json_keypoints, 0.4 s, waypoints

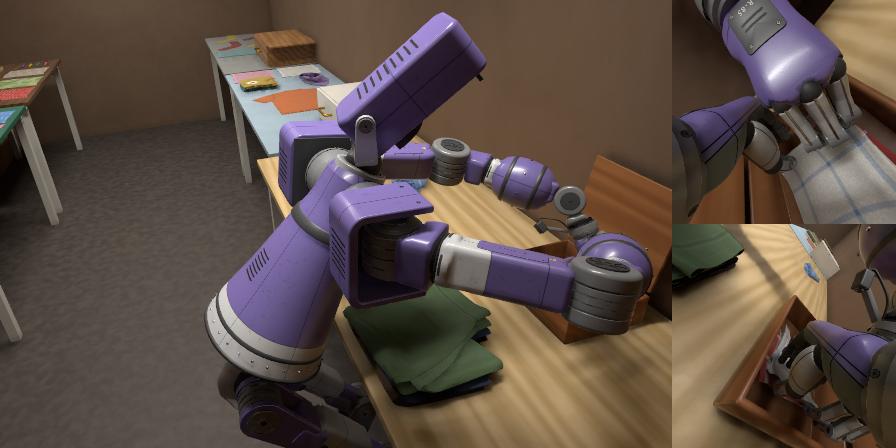R 539 -119 60, 22 -1 -98, 2 100 0, 28, tips 15 25 124, 21 69 125, 4 68 125, -13 69 121. L 620 -121 60, 22 -1 -98, 3 100 0, 28, tips 15 -25 125, 21 -68 125, 4 -69 125, -13 -69 121. Base. Camera -224 -869 820, 25 83 -49, 95 -32 -5
{"right": {"points": [512.1, -118.6, 177.4, 538.0, -143.7, 60.5, 539.1, -95.3, 60.3], "thumb": [14.7, 25.2, 124.0], "index": [20.9, 68.7, 125.3], "middle": [4.1, 68.3, 125.0], "ring": [-13.0, 69.1, 121.3]}, "left": {"points": [593.2, -119.9, 177.2, 620.4, -96.5, 60.2, 619.1, -144.9, 60.2], "thumb": [14.9, -25.0, 124.6], "index": [21.1, -68.2, 125.3], "middle": [3.9, -68.7, 125.1], "ring": [-12.7, -69.1, 121.4]}, "base": [0.0, 0.0, 0.000]}

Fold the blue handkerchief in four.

{"right": {"points": [505.8, -120.5, 236.6, 522.6, -145.6, 118.0, 528.2, -97.4, 118.5], "thumb": [14.7, 25.3, 124.0], "index": [20.9, 69.3, 125.3], "middle": [4.1, 68.8, 125.0], "ring": [-12.9, 69.2, 121.3]}, "left": {"points": [595.7, -112.7, 235.5, 615.1, -89.1, 117.0, 617.3, -137.5, 117.6], "thumb": [15.2, -24.5, 125.0], "index": [21.1, -68.5, 125.4], "middle": [3.9, -68.9, 125.3], "ring": [-12.7, -69.1, 121.3]}}
